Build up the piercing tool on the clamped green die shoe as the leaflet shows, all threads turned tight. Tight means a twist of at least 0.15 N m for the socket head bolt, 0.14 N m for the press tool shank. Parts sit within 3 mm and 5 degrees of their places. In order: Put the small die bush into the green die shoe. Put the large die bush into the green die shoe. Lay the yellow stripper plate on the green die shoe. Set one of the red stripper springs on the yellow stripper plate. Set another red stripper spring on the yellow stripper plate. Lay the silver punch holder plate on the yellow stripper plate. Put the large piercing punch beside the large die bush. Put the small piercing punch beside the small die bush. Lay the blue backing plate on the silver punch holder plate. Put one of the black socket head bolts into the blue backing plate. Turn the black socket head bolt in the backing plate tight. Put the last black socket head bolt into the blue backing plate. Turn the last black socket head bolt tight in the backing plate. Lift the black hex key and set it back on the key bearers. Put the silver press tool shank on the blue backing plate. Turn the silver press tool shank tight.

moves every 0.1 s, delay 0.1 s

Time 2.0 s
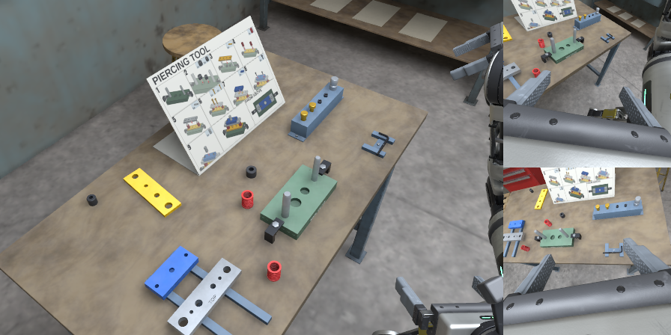C547 R613631453429566523538509592110e604594387 L570645327494550586600505504110e548672240

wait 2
R500502500499500499500
R501504499498501498500
R502507498496502497500
R504509497494503496500
R505512497492503494500e496502502
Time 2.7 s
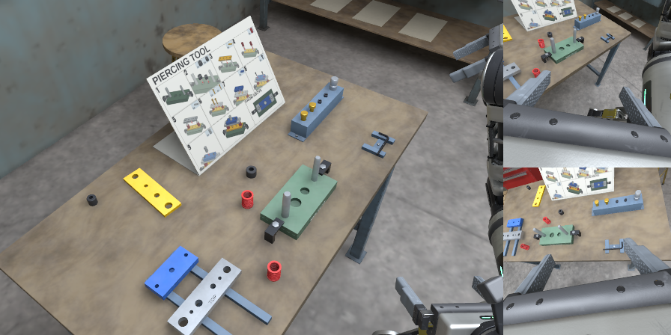C547 R613633453432570522540512591110e603595387 L570645327494550586600505504110e548672240

R506515496491504492500e495502502
R507517494490505491500e493503503
R509518493488506490500e491505505
R511519492487507488500e491506506
R514520490486508486500e489506506
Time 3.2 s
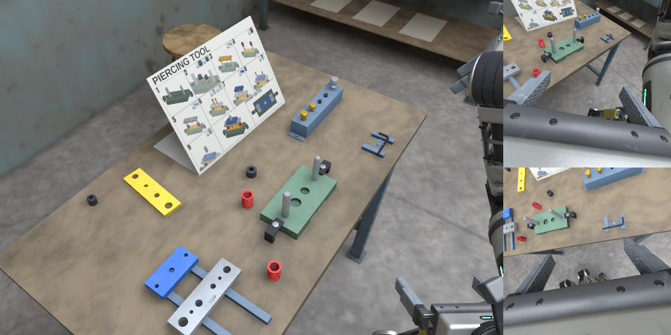C547 R618642450445583513551521583110e600596389 L570645327493550586600505504110e548672240

R516520488485509484500e488507506
R519520486484510483500e488508507
R521519484483511481500e487509507
R524516482483512479500e486510508
R526513480483512477500e485511508
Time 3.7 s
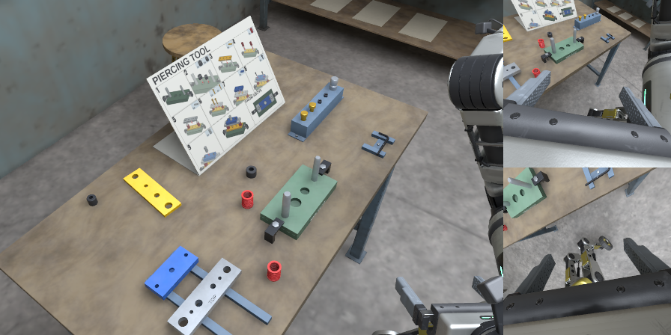C547 R627652443475597494572523565110e593600392 L570645327493550586600505504110e548672240

R529509479483513475500e485512509
R531504478483514473500e484514509
R532499476484514471500e484515510
R532493475484514469500e483517510
R531485475484514466500e483518510
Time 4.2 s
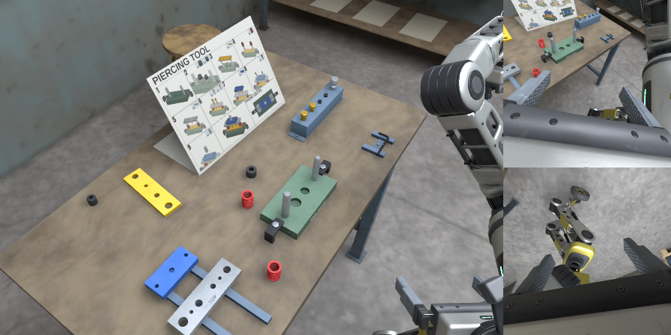C547 R642655432513594469590502543110e585607397 L570645327493550586600505504110e548672240

R530478477485513464500e484519510
R527471478486512462500e484521510
R524464480486511461500e484523511
R518457484486510459500e485524511
R513451488487508457500e485525511
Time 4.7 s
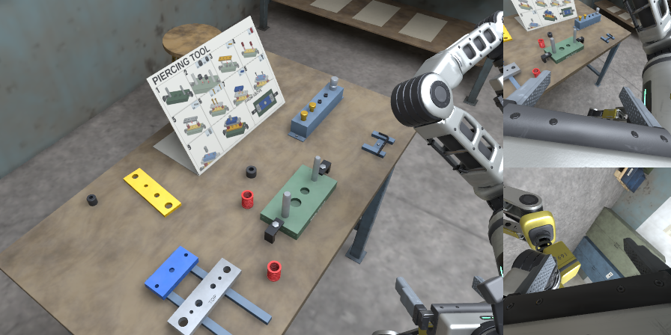C547 R658640419557552437579445526110e577617402 L570645327493550586600505504110e548672240

R506446493487506456500e486526511
R497442499486503455500e487527511
R489441506485501455500e488529511
R481441513484499455500e489530511
R472443520482497456500e491532511
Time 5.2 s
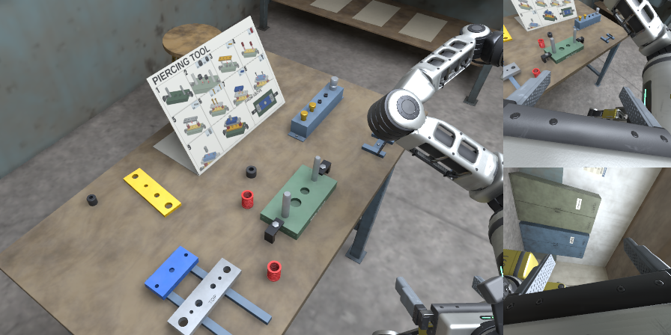C547 R657610418567481428518410541110e570631408 L570645327493550586600505504110e548672240

R464447527481495456500e492534512
R457453533480494457500e495533513
R452460538479495457500e498533517
R448466540479498457500e504533524
R446472535482503455500e512532534
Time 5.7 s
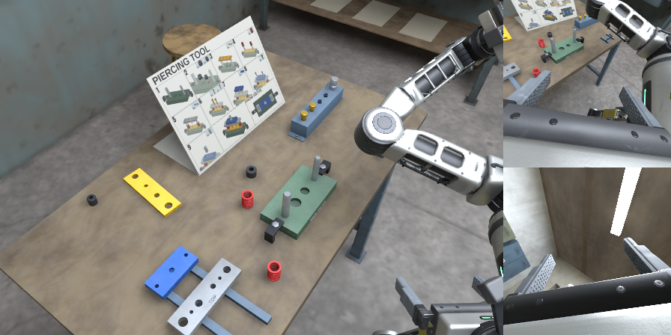C547 R636585435529417451450444566110e566648415 L570645327494550586600505504110e548672240

R452479522489509457500e524522543
R463487507498514461500e530512545
R472494498505516464500e537505546
R475501496507517465500e541501543
R477508498507518466500e543500538
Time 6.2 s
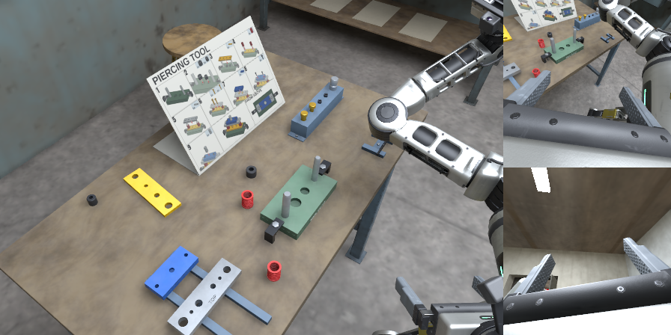C547 R615577441456418462444491582110e579658436 L570645327494550586600505504110e548672240

R478513500507519466500e546498534
R478516499510520466500e549495530
R477516493516518469500e544493523
R475514484523512475500
R473511475528505480500
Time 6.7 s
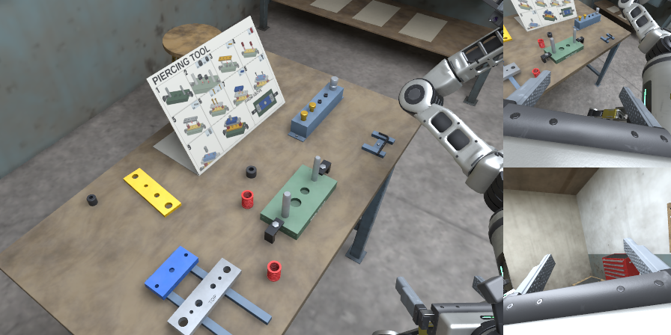C547 R602584439409467474473496596110e602656453 L571645327494550586600505504110e548672240

R472510469530499485500e514491504
R473511465530494488500e510491502
R474512465530491489500e507491501
R476514467528489490500e507492501
R478517470526487491500e507494501
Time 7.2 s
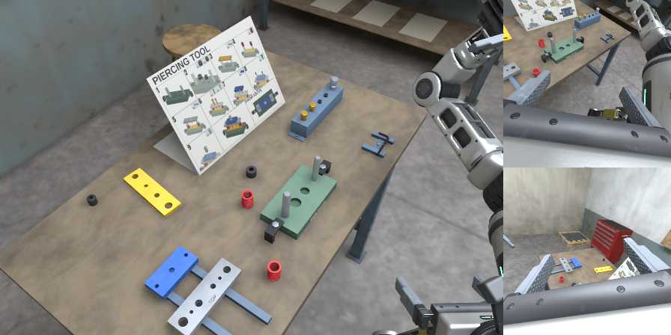C547 R588590422408509461462454580110e610651456 L570645327494550586600505504110e548672240

R480519473523486491500e507494501
R482520476521486491500e506495501
R484521479518486492500e505494500
R485521481515486492500e504495500
R484521484512487491500e506497501
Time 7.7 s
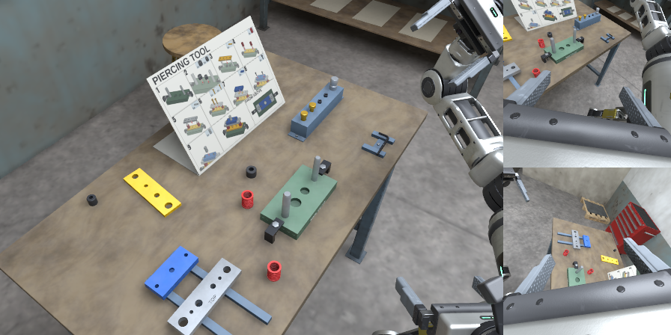C547 R579600410422539451439437548110e614648456 L570645327494550586600505504110e548672240

R482521486508489491500e505498501
R479521488504492491500e504500501
R474522489500495491500e502502501
R468524490497499490500e501503501
R463526490494503490500e500504501
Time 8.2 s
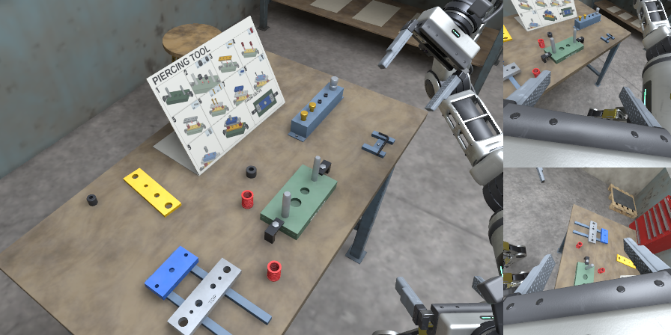C547 R566612402441558444421446528110e616647457 L570645327493550586600505504110e548672240

R459529491492507490500e499506501
R456533493490511490500e498508501
R456536494489513490500e498509501
R458537494489513491500e498509501
R462537495490513492500e498509501
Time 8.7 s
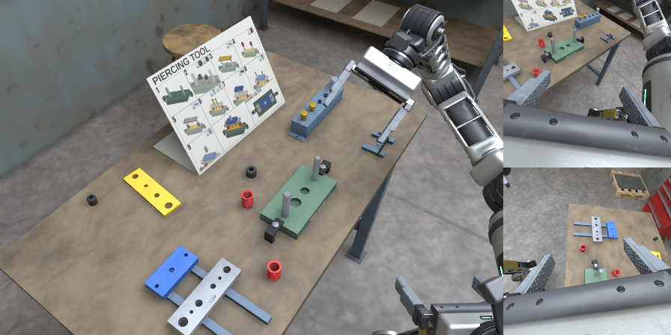C547 R544630397443560443418468548110e615650457 L570645327493550586600505504110e548672240

R467536496491512493500e499508501
R472535496491511494500e500508501
R477533496492510494500
R481530497493509495500
R484527496494507496500
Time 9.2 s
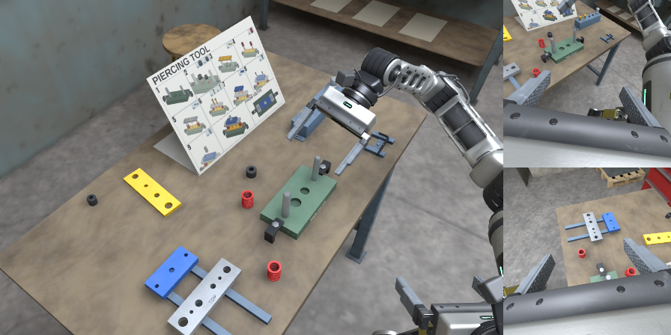C547 R529647395440558446426485566110e614654457 L570645327493550586600505504110e548672240

R487525497495506497500
R489522497495505497500e502503501
R492518497496505498500
R494514497497504498500
R496512498498502498500
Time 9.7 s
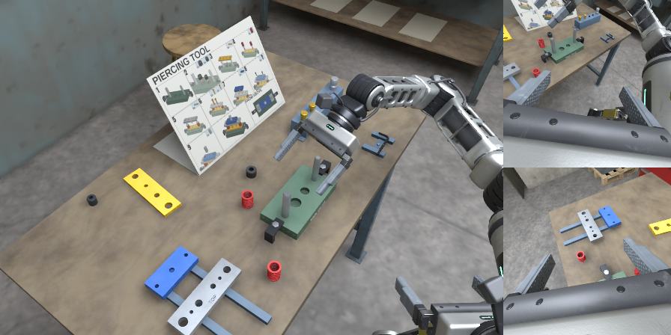C547 R523659393437557447433497575110e613657458 L570645327494550586600505504110e548672240

R497509499498501499500
R498505500499501500500
hold
hold
hold
B502500496
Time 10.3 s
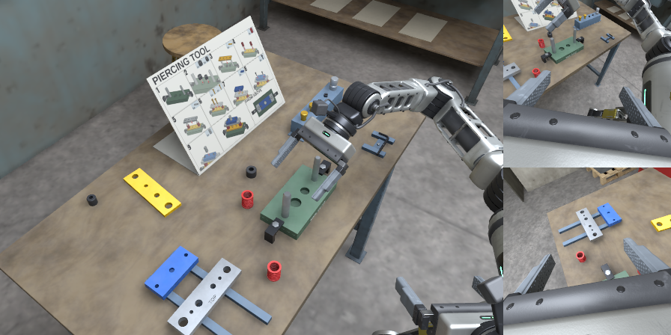C547 R521664393437557447435500576110e613658458 L570645327494550586600505504110e548672240

B505500487
B509500475
B513500464
B517499454
R500501501 B521499446
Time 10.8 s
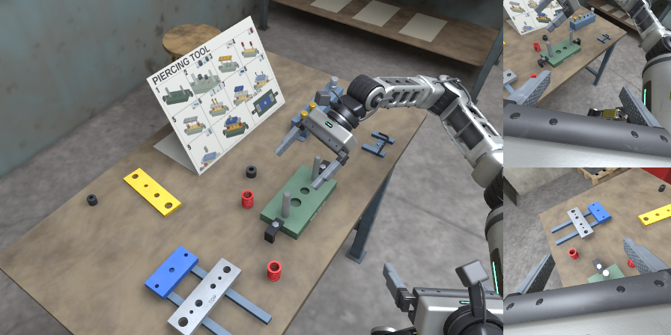C547 R523663403433557453442500581110e618658459 L566645333501550587600505496110e539672247

R501501501 L500500501 B524499438
L500500501 B526498431
B528498425
R500500501 B529498422
R500500501 B530498420
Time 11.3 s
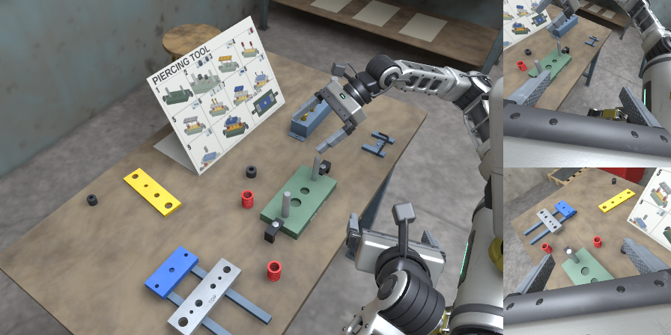C547 R532664433423557471464500593110e637658464 L557645354522550584596505471110e510672276

L500500500 B530497420
B529498421
B528498424
B527498429
B525498435
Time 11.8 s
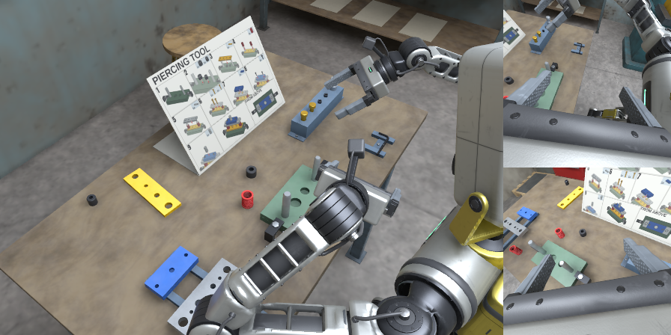C547 R552663463418557494492500600110e662658462 L552645381545550574583505445110e485672320

B522499442
B518499450
R499499499 B514500460
B511500470
R499500499 B507500481
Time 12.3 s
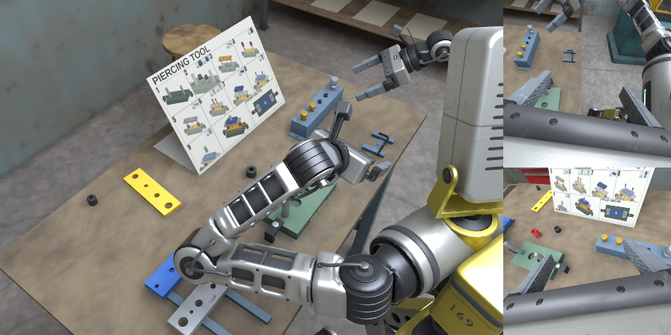C547 R569664480418557509511500599110e678658457 L554645399558550564572505430110e476672354

L499500499
R499500499
hold
hold
hold
